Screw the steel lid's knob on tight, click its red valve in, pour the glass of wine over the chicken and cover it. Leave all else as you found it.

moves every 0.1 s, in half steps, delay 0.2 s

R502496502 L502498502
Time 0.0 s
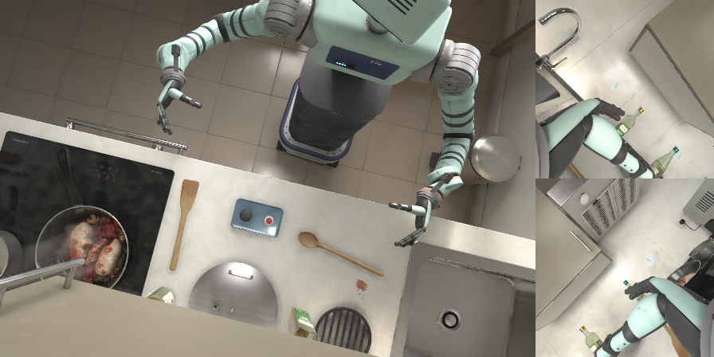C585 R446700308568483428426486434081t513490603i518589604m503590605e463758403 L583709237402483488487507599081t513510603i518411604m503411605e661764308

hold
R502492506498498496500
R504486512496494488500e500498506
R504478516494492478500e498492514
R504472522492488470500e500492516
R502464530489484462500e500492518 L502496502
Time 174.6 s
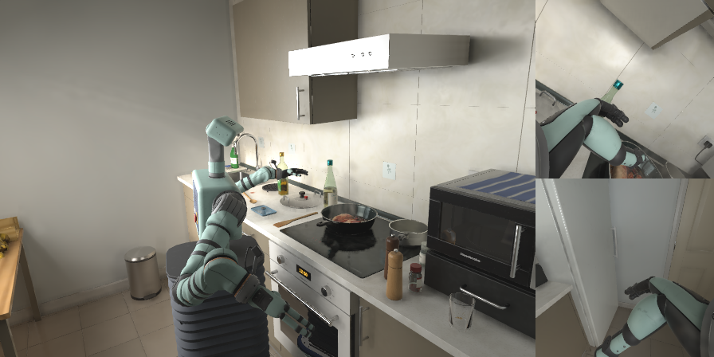C516 R510638427564569533546501411081t513490603i518588604m503590605e435651481 L537633724580513441441498420055t513494605i518427606m503426605e420655724

L482526589509484520500e487470513
L483528591511486520500e494474511
L486528591511486520500
L489530588509484520500
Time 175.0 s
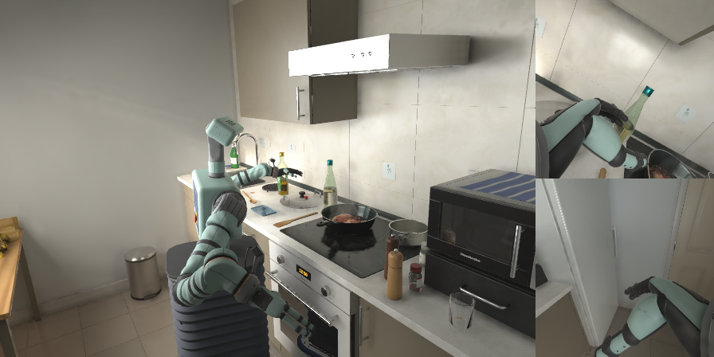C516 R510639427564569533546501411081t513490603i518588604m503590605e435651481 L533640744583529452451495413057t513495605i518426606m503425605e417647727

L492532588509484520500
L495532588510484521500
L499534586510484521500
L500536588511484520500
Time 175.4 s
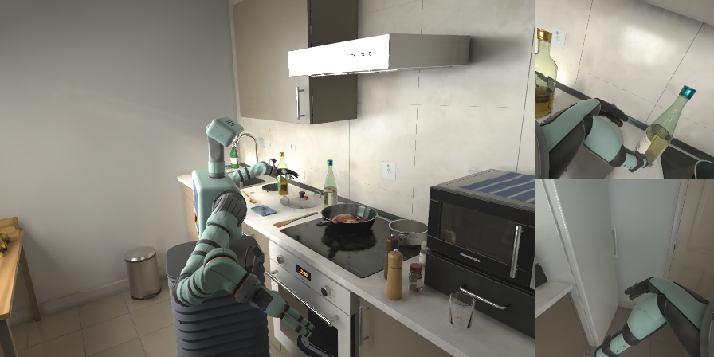C516 R510638427564569533546501411081t513490603i518588604m503590605e435651481 L530648764581545463461495408057t513495605i518426606m503425605e420642730

L503538588511484520500
L505538586510482521500
L507538583510482521500
L507540578510484518500
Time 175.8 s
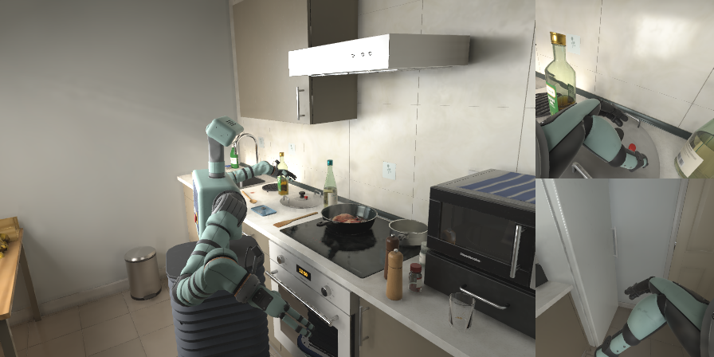C516 R510638427564569533546501411081t513490603i518588604m503590605e435651481 L530656784577559476473497404057t513495605i518426606m503425605e430640732

L510542558509488514500
L514542537507492510500
L514536520
L513528504503498503500
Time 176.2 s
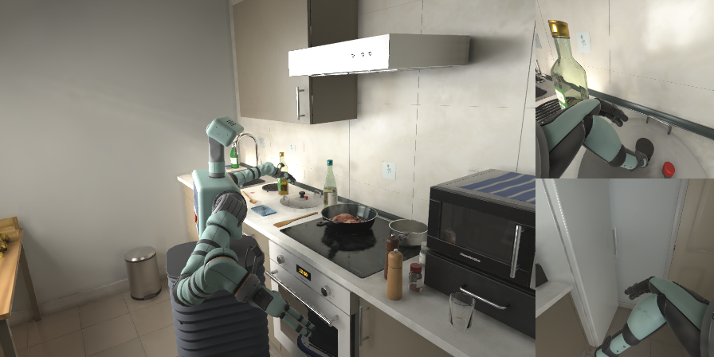C516 R510638427564569533546501411081t513490603i518588604m503590605e435651481 L531666800571569486482499402057t513495605i518426606m503425605e444640731

L507514499501498501500
hold
hold
hold
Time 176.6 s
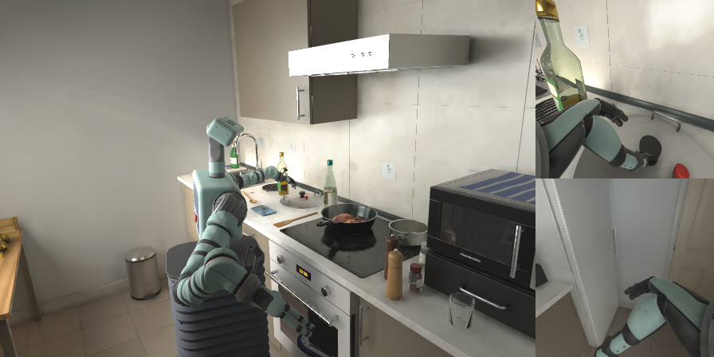C516 R510638427564569533546501411081t513490603i518588604m503590605e435651481 L533672802570571489484500401057t513495605i518426606m503425605e447642730

hold
hold
hold
L500494500
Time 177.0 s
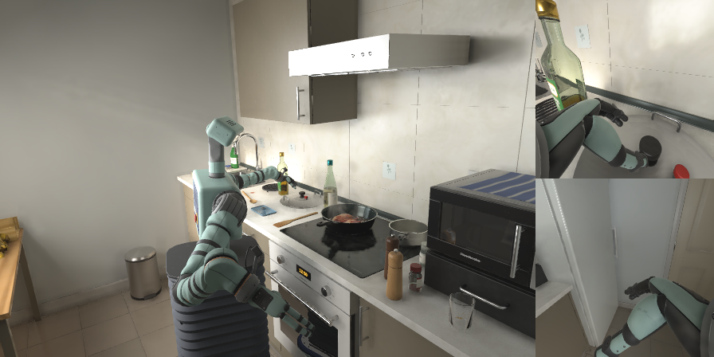C516 R510638427564569533546501411081t513490603i518588604m503590605e435651481 L533672801570571489484500401057t513495605i518426606m503425605e447642730

hold
L499496499
hold
hold
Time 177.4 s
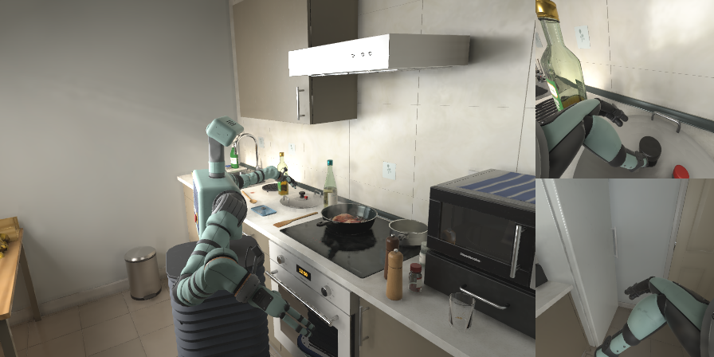C516 R510638427564569533546501411081t513490603i518588604m503590605e435651481 L533671801570571489484500401057t513495605i518426606m503425605e447642730

hold
hold
hold
hold
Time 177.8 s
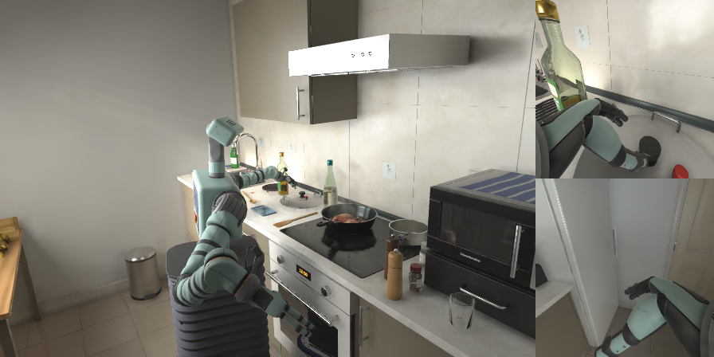C516 R510638427564569533546501411081t513490603i518588604m503590605e435651481 L533671801570571489484500401057t513495605i518426606m503425605e447642730

hold
hold
hold
hold
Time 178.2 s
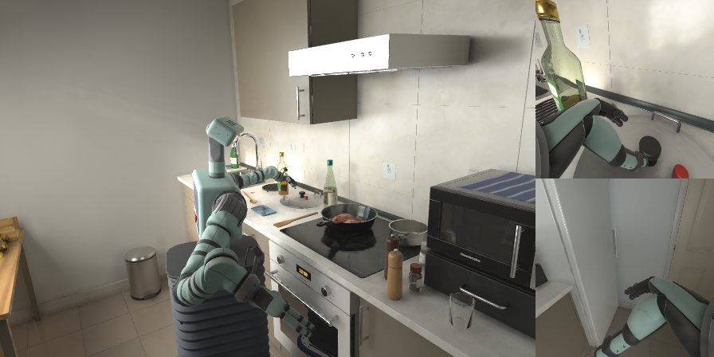C516 R510638427564569533546501411081t513490603i518588604m503590605e435651481 L533671801570571489484500401057t513495605i518426606m503425605e447642730

hold
hold
hold
hold
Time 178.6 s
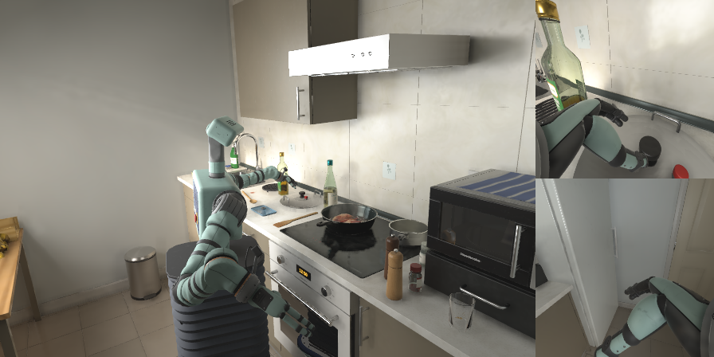C516 R510638427564569533546501411081t513490603i518588604m503590605e435651481 L533671801570571489484500401057t513495605i518426606m503425605e447642730

hold
hold
hold
L514512497t500499500m500501500
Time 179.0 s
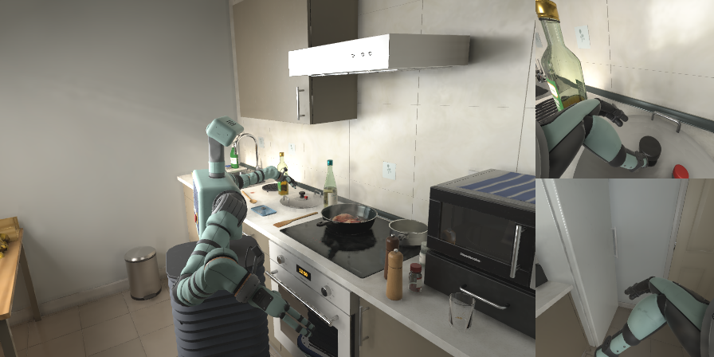C516 R510638427564569533546501411081t513490603i518588604m503590605e435651481 L533671801570571489484500401057t513495605i518426606m503425605e447642730

L527530496t500490500i500506500m500504500
L537540494499500501500t500498500i500501500m500501500
L540542494t500488499i500508499m500505499
L534534494t500504500i500498500m500499500
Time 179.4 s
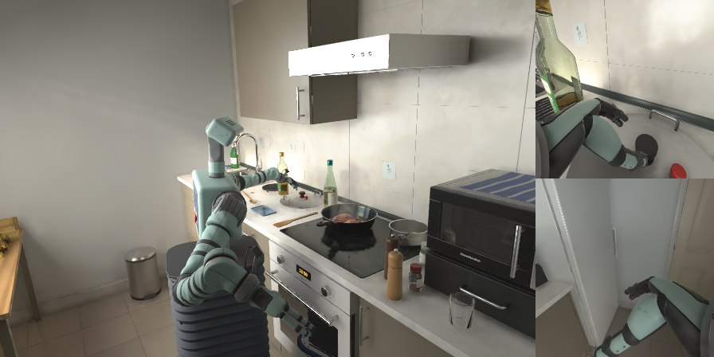C516 R510638427564569533546501411081t513490603i518588604m503590605e435651481 L537676801570571488484500401050t513491605i518429606m504427605e455643728

L524522496m500499500
L510510499t500507500i500496500
Lt500503500
hold
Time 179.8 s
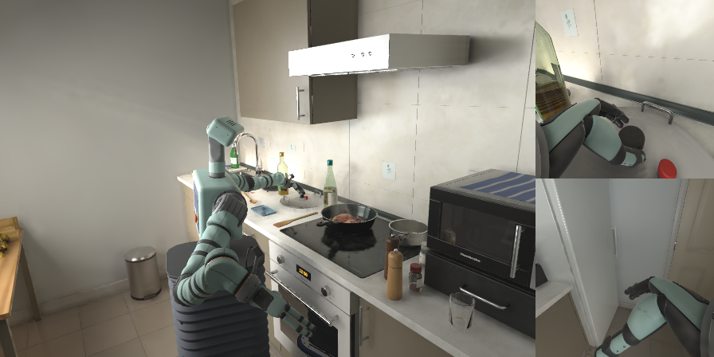C516 R510639427564569533546501411081t513490603i518588604m503590605e435651481 L544683800570571488483499401052t513492605i518428606m504428605e464642725

hold
hold
hold
hold
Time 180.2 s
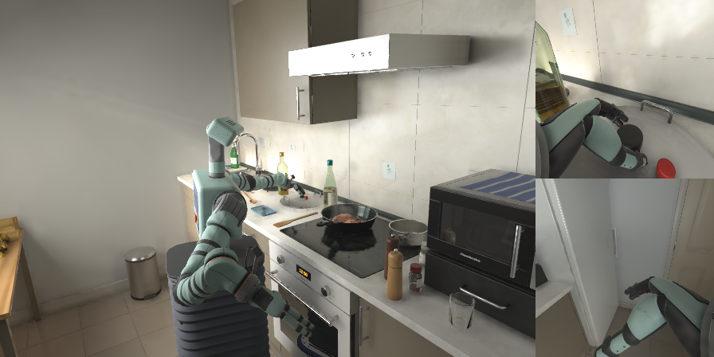C516 R510638427564569533546501411081t513490603i518588604m503590605e435651481 L544683800570571488484500401055t513494605i518428605m504427605e465642725

hold
hold
hold
hold
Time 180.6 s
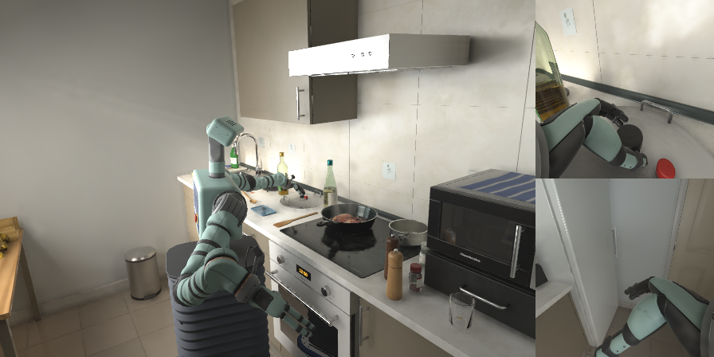C516 R510638427564569533546501411081t513490603i518588604m503590605e435651481 L544683800570571488484500401055t513494605i518428605m504427605e465642725

hold
hold
hold
hold
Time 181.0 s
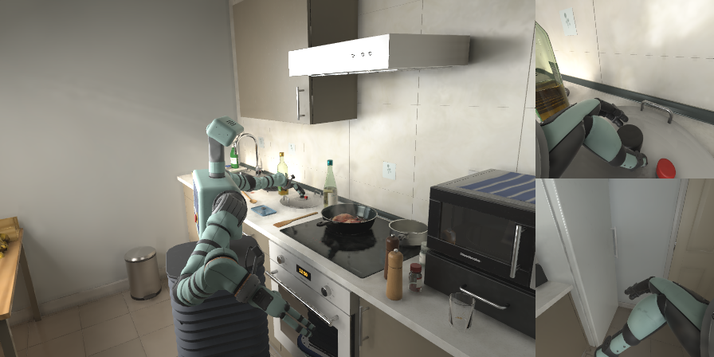C516 R510638427564569533546501411081t513490603i518588604m503590605e435651481 L544683800570571488484500401055t513494605i518428605m504427605e464642725

hold
hold
hold
Li500502500m500502500
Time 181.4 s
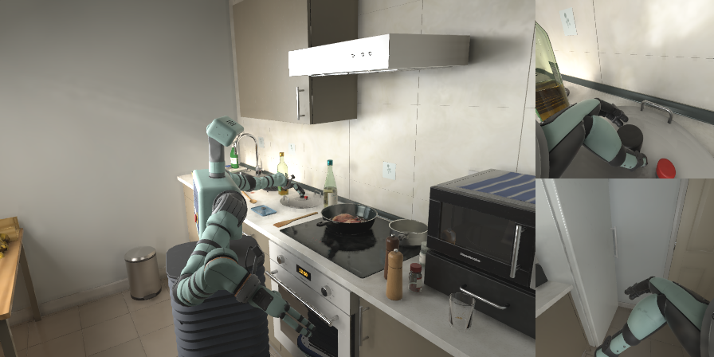C516 R510638427564569533546501411081t513490603i518588604m503590605e435651481 L544683800570571488484500401055t513494605i518428605m504427605e464642725

Lt500497500i500505500m500505500
Li500505500
Li500505500m500505500
Lt500497500i500505500m500505500
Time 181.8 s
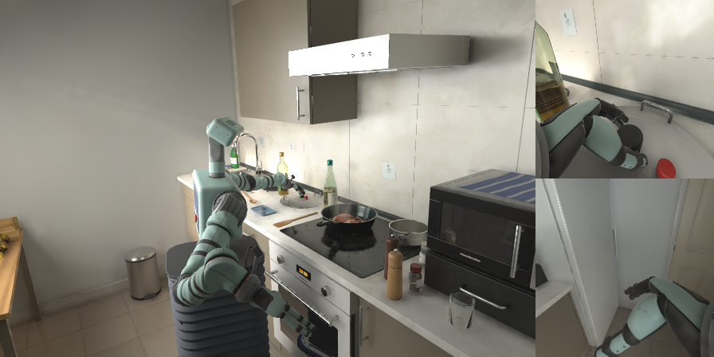C516 R510638427564569533546501411081t513490603i518588604m503590605e435651481 L544683800570571488484500401050t513493605i518431605m504430605e464642725

Lt500497500i500505500m500505500
Lt500497500i500505500m500505500
Lt500496500i500505500m500505500
Lt500496500i500505500m500505500
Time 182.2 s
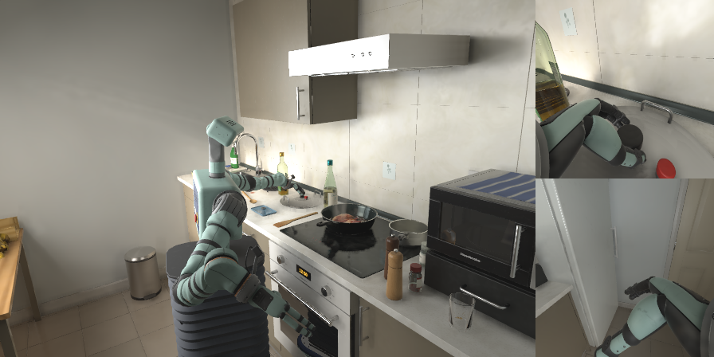C516 R510638427564569533546501411081t513490603i518588604m503590605e435651481 L544683800570571488484500401041t513490605i518437605m504436605e464642725

Lt500501500i500505500m500505500
Li500505500m500505500
Lt500498500i500501500m499500500
Lt500489499i500505499m500502499
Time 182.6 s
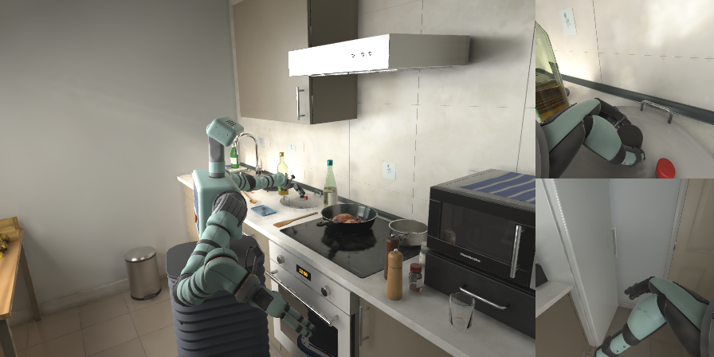C516 R510638427564569533546501411081t513490603i518588604m503590605e435651481 L544683800570571488484500401035t513490605i518442606m504442605e465642725

Lt501481497i500510497m500504498
Lt501479496i499512496m501505498
Lt501484497i499510497m500504499
Lt501485497
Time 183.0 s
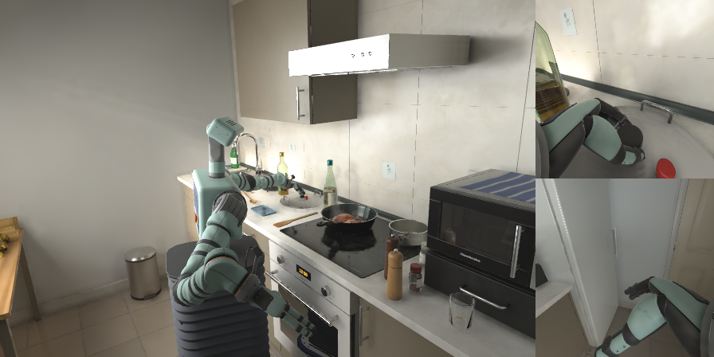C516 R510639427564569533546501411081t513490603i518588604m503590605e435651481 L544683800569571488484500401032t513487605i518443605m503443605e465642725

Lm500503499
hold
hold
hold
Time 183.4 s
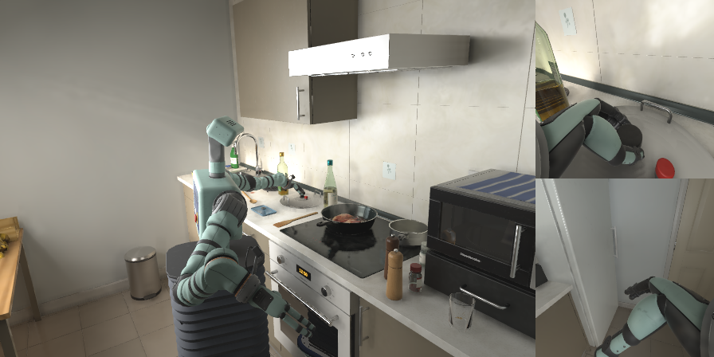C516 R510638427564569533546501411081t513490603i518588604m503590605e435651481 L544683800570571488484500401031t513487604i518443605m503444605e465642725

hold
hold
hold
hold
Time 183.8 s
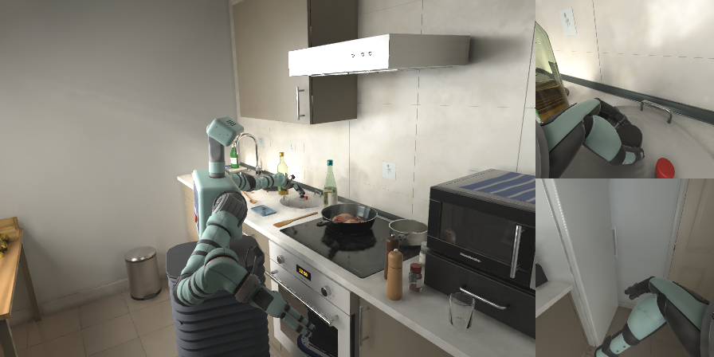C516 R510639427564569533546501411081t513490603i518588604m503590605e435651481 L544683800570571488484500401031t513487604i518443605m503444605e465642725

hold
hold
hold
hold
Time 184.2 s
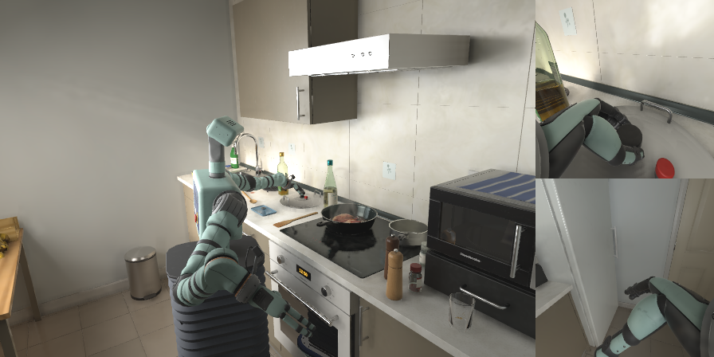C516 R510638427564569533546501411081t513490603i518588604m503590605e435651481 L544683800570571488484500401031t513487604i518443605m503444605e465642725

hold
hold
hold
hold
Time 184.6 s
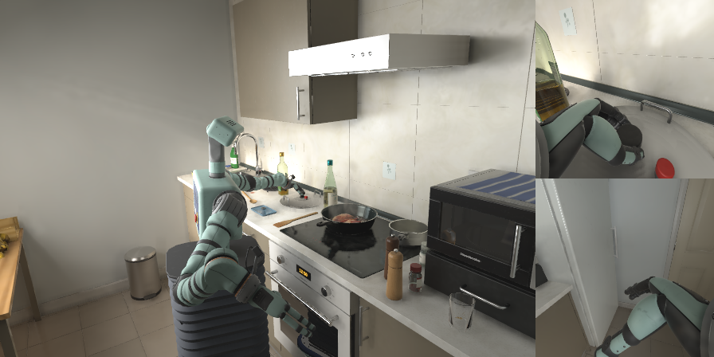C516 R510639427564569533546501411081t513490603i518588604m503590605e435651481 L544683800570571488484500401031t513487604i518443605m503444605e465642725

hold
hold
hold
hold
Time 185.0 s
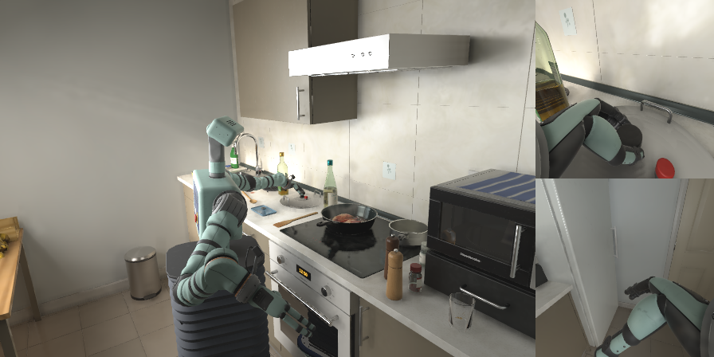C516 R510639427564569533546501411081t513490603i518588604m503590605e435651481 L544683800570571488484500401031t513487604i518443605m503444605e465642725

hold
hold
hold
hold
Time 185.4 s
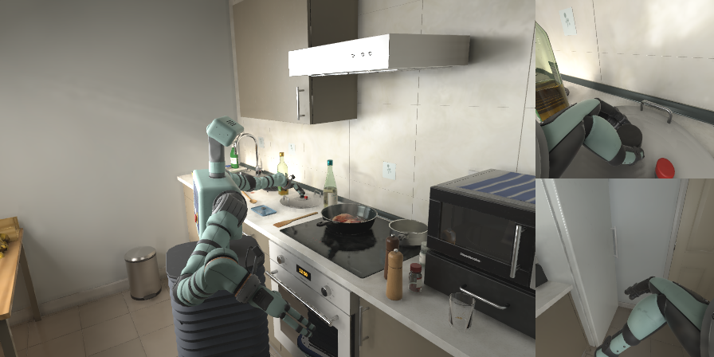C516 R510639427564569533546501411081t513490603i518588604m503590605e435651481 L544683800570571488484500401031t513487604i518443605m503444605e465642725

hold
hold
hold
hold
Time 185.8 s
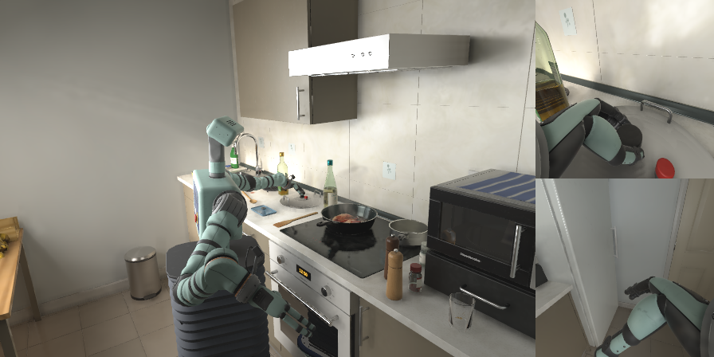C516 R510639427564569533546501411081t513490603i518588604m503590605e435651481 L544683800570571488484500401031t513487604i518443605m503444605e465642725

hold
hold
hold
hold
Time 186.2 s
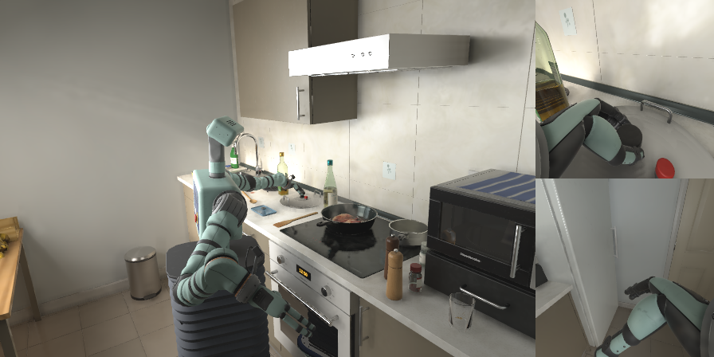C516 R510639427564569533546501411081t513490603i518588604m503590605e435651481 L544683800570571488484500401031t513487604i518443605m503444605e465642725

hold
hold
Lt500485497
hold
